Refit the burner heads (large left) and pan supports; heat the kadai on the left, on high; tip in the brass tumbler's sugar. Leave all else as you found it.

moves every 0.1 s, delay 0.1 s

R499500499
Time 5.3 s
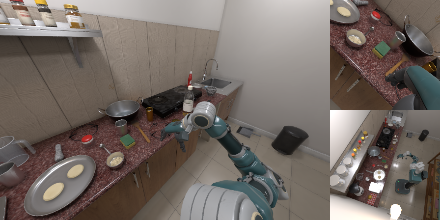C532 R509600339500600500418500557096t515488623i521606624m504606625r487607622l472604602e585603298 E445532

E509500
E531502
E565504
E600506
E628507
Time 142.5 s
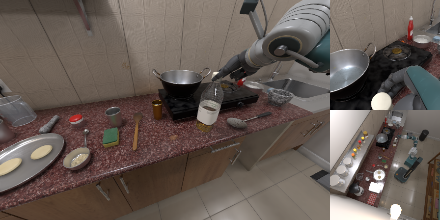C535 R549535354453577544568500573027t515525624i525567625m506567625r490543556l478542551e614531263 E502535

R452499483e484483516
R452499483e481482517
R453499483e479482518
R453499484e476481518
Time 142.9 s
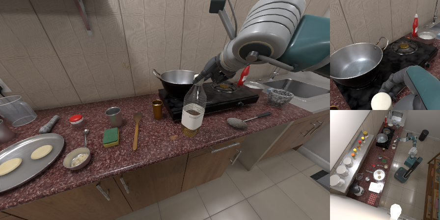C535 R528535347453577544568500573027t516525624i523568625m506566625r490543556l478542551e605522272 E502535

R453498484e474480518
R452499483e471480518
R453499483499500500500e469480518
R453500483e466481517
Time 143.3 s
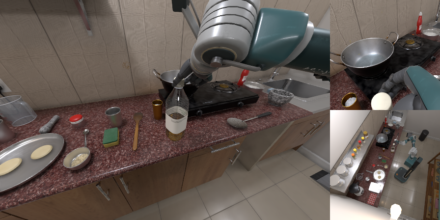C535 R512535342453576544568500573027t516525624i523568625m506566625r490543556l478542551e596515278 E502535

R453499484e464481515
R453499483e462482513
R453498483e460482512
R453499483e459484511
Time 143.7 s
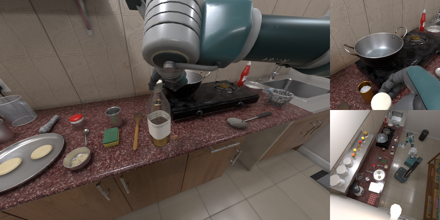C535 R491535335453577544568500573027t516525624i523568625m506566625r490543556l478542551e577505285 E502535

R453499484e457485509
R453500483e456487507
R453499483e455488505
R453499483e455490503
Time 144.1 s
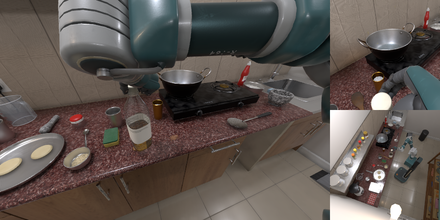C535 R475535330453577544568500573027t516525624i523568625m506566625r490543556l478542551e564501288 E502535

R453499484499499500500t503533488i498481494e454492501
R454500484
R456503484
R464511487e463497496
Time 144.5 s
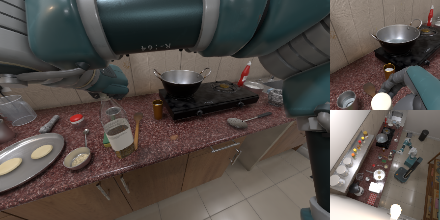C535 R456535324453577543568500574027t515525624i524567625m506566625r490543556l478542551e546497288 E502535

R475519491e473494492
R488521495e485495494
R496518497e492499499
R500514498
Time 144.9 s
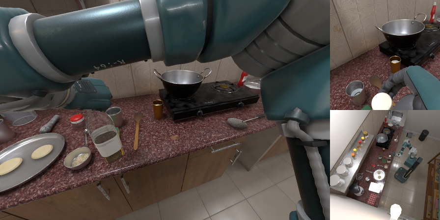C535 R447543321453577543568500574027t515524624i524567625m506566625r490543556l478542551e534495286 E502535

R501510499
R500507498
hold
hold
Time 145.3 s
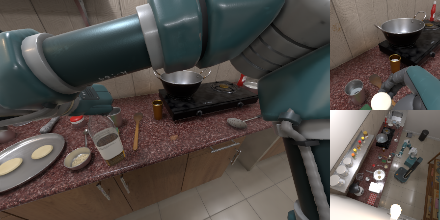C535 R447546321452576544568500574027t516524624i524567625m507566624r490543556l478542551e533496287 E502535

hold
R498503499
R498502499t503526492i498486496m499489496
R498501499t501509498i499495499m500496499
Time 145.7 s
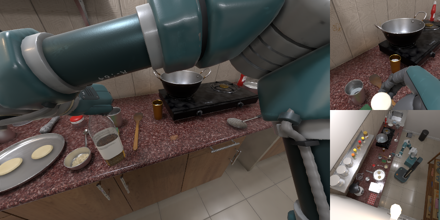C535 R447545321452576544568500574027t516524624i524567625m507566624r490543556l478542551e533496287 E502535

Rt500499500i500501500m500501500
Rt500499500i500501500
Rt500499500i500502500m500501500
Rt500498500i500502500m500502500
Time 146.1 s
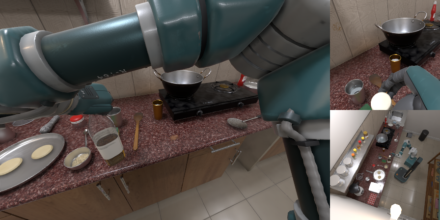C535 R447545321453576544568500574031t516522624i524569626m506568624r490543556l478542551e533496287 E502535

Rt500495500i500505500m500506500r500499501l500499501
Rt500491500i499510500m500513500r500499502
Rt499488500i499514500m500520500r500498506l501498505
Rt499490500i500511500m500515500r500499504l501499504
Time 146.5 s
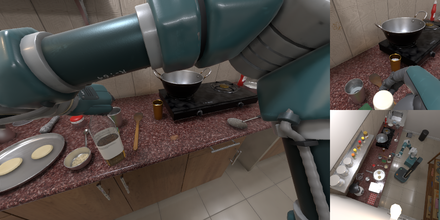C535 R447546321453577543568500574047t516515624i524577626m507578625r490542557l478541552e533496287 E502535

R500500499500501500500m500505501r500497504
Rr500498503l501499503
Rm500498500r500499503
Rl500499502
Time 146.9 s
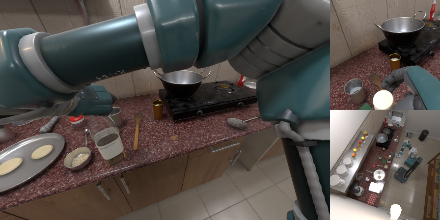C535 R447546321453577544568500573064t515507624i524586626m507587626r490539563l479539557e533496287 E502535

Rr500500502l500500502
Rr500501501
Rr500501501
Rr500501501
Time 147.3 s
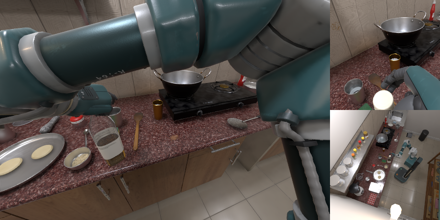C535 R447546321453577544568500573064t515507624i524586626m507587625r490540566l479539559e533496287 E502535

hold
hold
R500500498
hold
hold
R500499499
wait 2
R502491497
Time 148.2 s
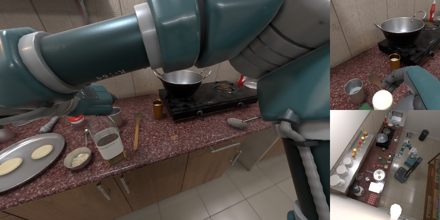C535 R447546321453577544568500573064t515507624i524586626m507587625r490540566l479539559e533496287 E502535

R504482495
R507475493
R509475494
R513475497
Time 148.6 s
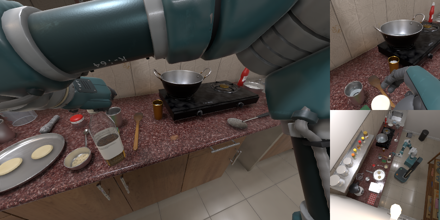C535 R449540320453577544568500573064t515507624i524586626m507587625r490540566l479539559e535494285 E502535

R517477500
R517481501
R513487501
R507493500
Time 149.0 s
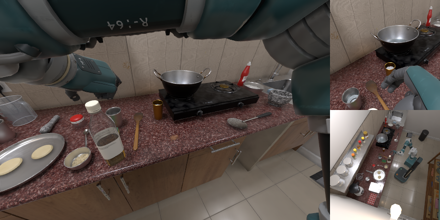C535 R455531320453577544568500573064t515507624i524586626m507587625r490540566l479539559e542492283 E502535

R502497500501500500500
R499500499
hold
hold
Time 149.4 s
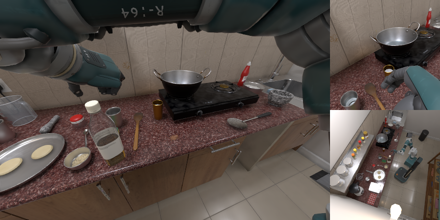C535 R457529320453576544568500573064t515507624i524586626m507587625r490540566l479539559e544492283 E502535

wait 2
Rt500498500i498503500m499494499
Rt500492501i496510501m498479490
Rt500486500i494514500m499461469
Rt501484499i494515498m500466461
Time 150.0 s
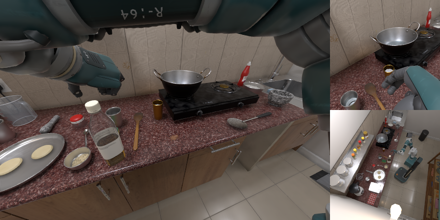C535 R457529320453576544568500573065t515504625i522591626m505577622r490540566l479539559e544492283 E502535

Rt500489498i495509497m502482464
Rm501495480
hold
Rm500500497
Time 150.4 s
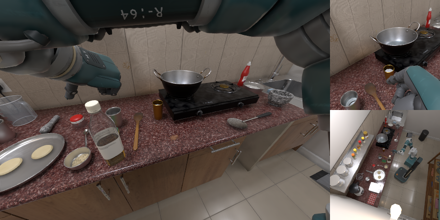C535 R457529320453576544568500573070t515488623i516603625m506544578r490540566l479539559e544492283 E502535

R502501500499500500500t500502501i500497501
R513506505497501503500t500508502i500492501
R526512512494502506500t500512501i500488500
R540518520491503510500t500513501i500489500
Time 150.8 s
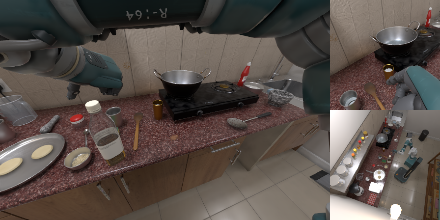C535 R459530321452577543568502573066t515490624i515599626m506544575r490540566l479539559e546493284 E502535

R548522524489503511500i499490500
R551524525488503512500i499489500
R551524524488504512500t500503498i500496500e560534504
R550523524489504512500t500507499i501497500
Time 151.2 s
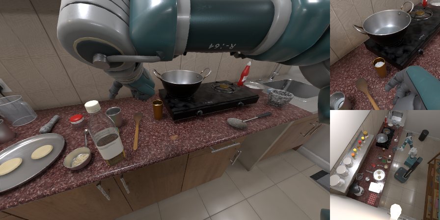C535 R476539329443574534570522568045t515504625i514584626m506544575r490540566l479539559e567503289 E502535

R549523524489504512500t500510500i501498500
R549524525489504512500t500505500i501490499m500500499r500500499
R550524525488504512500t500501500i500498500r499500500
R550524525488504512500t500501500i500499500
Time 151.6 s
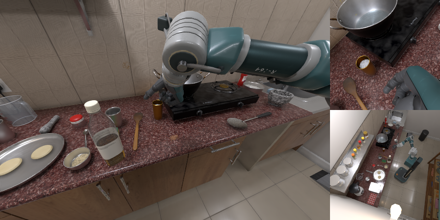C535 R496548339432568527567544559034t515512625i516578625m506544574r490540566l479539559e589518288 E502535

R550524525489504512500t500502500i499504500r500500501e537535482
R550524525489504512500m500500501
R550524525489504512500
R550524525489504511500
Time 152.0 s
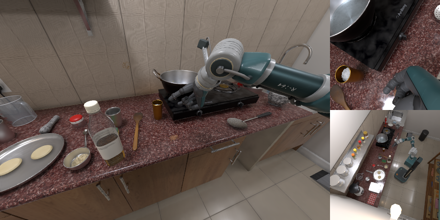C535 R516558348422559520561564547033t515513625i515579625m506544574r490540566l479539559e604533281 E502535

R550524525489504511500
R550524525489504512500
R549525524489504512500
R547528523488504512500e505516496
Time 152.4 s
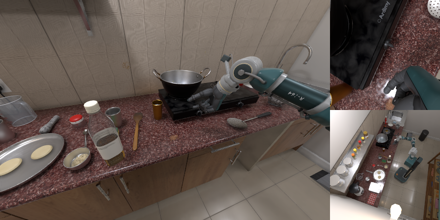C535 R536568358414549516551580532033t515514625i515580625m506544575r490540566l479539559e611544276 E502535

R543532521488504512500
R535540518490504510500
R526547515492503508500
R514546515495502505500
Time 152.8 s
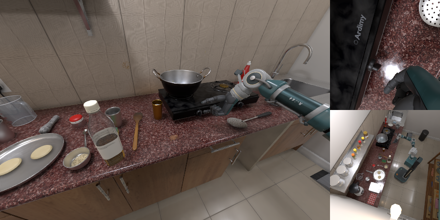C535 R553581366408536513538591515033t515514625i515580625m506544575r490540566l479539559e612551276 E502535

R505538517497501503500
R498527517499501501500
R495519515
R496509509
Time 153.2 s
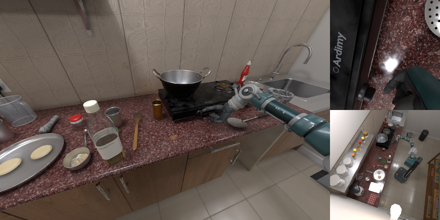C535 R557597373406531513532594510033t515514625i515580625m506544575r490540566l479539559e609557281 E502535

R498503503
hold
hold
hold
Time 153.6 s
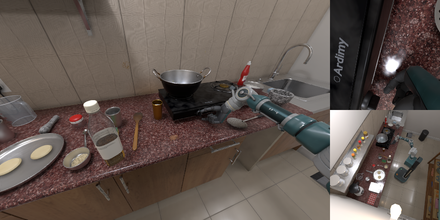C535 R556599375406531514533594510033t515514625i515580625m506544575r490540566l479539559e607559283 E502535

hold
R498499499
R498498499
hold
R498499499
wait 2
R499499497499505502500
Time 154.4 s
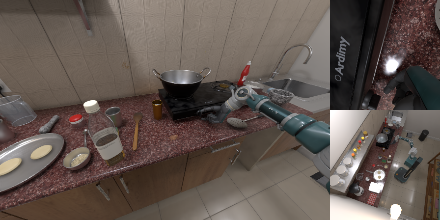C535 R556599375406531514533594510033t515514625i515580625m506544575r490540566l479539559e607558283 E502535

R499498495499510504500
R500498494498515506500
R500498493498517507500
R499498493498518507500
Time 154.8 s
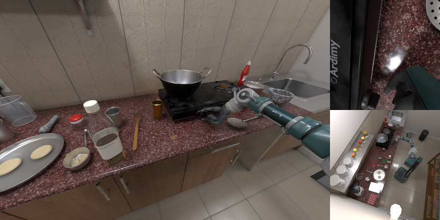C535 R556599375407528524530595505033t515514625i515580625m506544575r490540566l479539559e610559279 E502535

R499498493498518507500
R498498493498518507500
R498499493497518507500
R498498494498518507500e509496485
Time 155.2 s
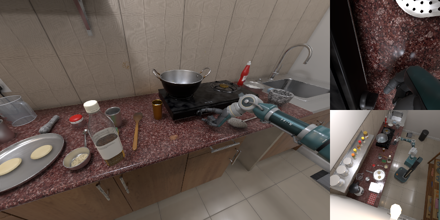C535 R556598373414520547521598496033t515514625i515580625m506544575r490540566l479539559e615559271 E502535

R498498495498518507500
R497499495498518507500
R497500495497518507500
R497499495497518507500
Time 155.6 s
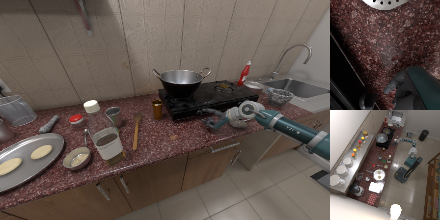C535 R556598373427515567510599489033t515514625i515580625m506544575r490540566l479539559e618558266 E502535

R497498496497518508500t500503500i500497500
R497499496496515510500t500505500i500495500
R497500497494512512500t500505500i500495500
R498500498492510514500t500505500i500495500
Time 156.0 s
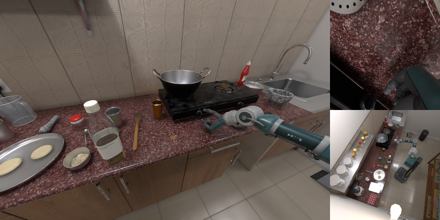C535 R556597372444511582496599484029t515516625i515577625m506544575r490540566l479539559e619557263 E502535

R498500499491509516500t500504500i500496500
R498500500491508516500t500504499i500496499m500500499r500500499
R498501500491507516500t501514497i502486497m500500497r500500497l500501498
R497501501491507515500t500503500i500497500m500500499r500500499l500501500
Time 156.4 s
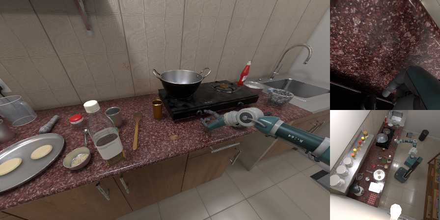C535 R556598372453510588473593475021t515522624i515572625m506544574r490540566l479539559e619558263 E502535

R497501501491508515500t500509498i501491498m500500499r500500499l500500499
R497501501491508515500t499493501i499507501m500500502r500500502l500500501
R498501501491508515500i499506501
R498501501492507515500r500500501
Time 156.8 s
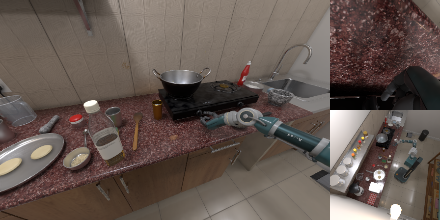C535 R555598373461512591451581468009t515529623i516564624m506543573r490540565l478539558e619560264 E502535

R497500502493507514500
R497500504495505510500
R496500506497503506500e497499507
R496500509
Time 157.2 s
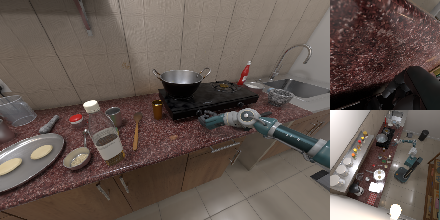C535 R555599375468515593433566466020t515522624i515571625m506544574r490540566l478539559e618561265 E502535

R495499511
R496500508
hold
hold
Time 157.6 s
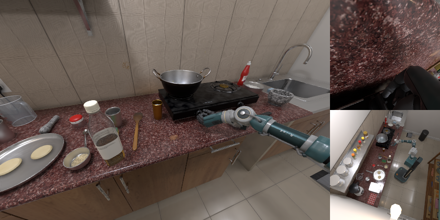C535 R553599378468515593432565466020t515522624i515571625m506544574r490540566l478539559e617561268 E502535

Rt500503500i500498500
Rt500505500i500496500
R499499499
Rt500504500i500496500
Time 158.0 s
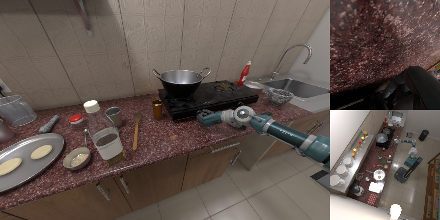C535 R553599378468515594432565466017t515524624i515569625m506544574r490540566l478539559e617561268 E502535

Rt500503500i500496500
Rt500503500i500496500
Rt500503500i500497500
Rt501507498i501493498m500500499r500500499
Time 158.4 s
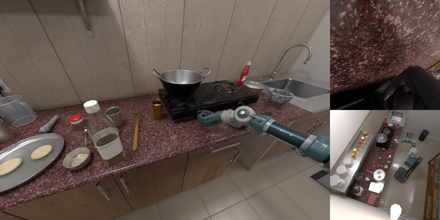C535 R553599378468515594432565466009t515529624i515564625m506544574r490540566l478539559e617561268 E502535

Rt502516495i503483494m500500497r500500497l501500498
Rt501513497i502486496
Rm500500497r500500497l501500497
Rt500511496i502486495m500500497r500500497
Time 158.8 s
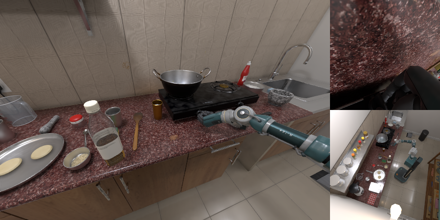C535 R553599378468515594432565466002t516535623i516561624m506544572r490540564l479539558e617561268 E502535

Rt500513496i502484495m500500497r500500497l500500498
Rt500511497i502486496m500500497r500500497l500500498
Rt500509498i502488497m500500497r500500497l500501498
Rt499506498i501491497m500500497l500501498
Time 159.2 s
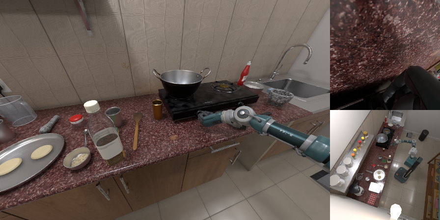C535 R553599378468515594432565466002t516535623i516560625m507544568r490540560l479540555e617561268 E502535

R500499500501499497500t499502499i501495498m500500497r500501498l500501498
R500500500505497493500t499501500i501496499m500501498
R500500500508495488500t499500500i501497499m500500501r499502501l500500501
R500500499510494485500t498499500i500497499m500500503r499501502l500500502
